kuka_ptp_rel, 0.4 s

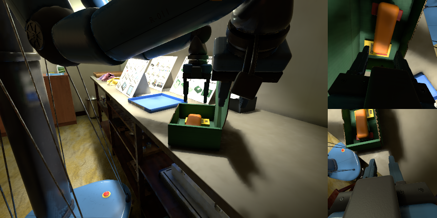R joints 23 29 80 40 -111 -88, 584 -287 190, 12 60 -79, 98 -20 0, 30. L joints -26 30 74 4 -102 -75, 553 -31 121, -1 -7 -100, -98 21 0, 59. Torso joints 738. Base. Camera 457 -604 272, -3 95 -32, 100 3 0

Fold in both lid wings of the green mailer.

R: PTP_REL {A1 -0.73, A2 -0.30, A3 0.38, A4 0.06, A5 0.40, A6 0.64}
L: PTP_REL {A1 13.77, A2 -2.61, A3 5.69, A4 10.74, A5 -3.85, A6 -10.37}
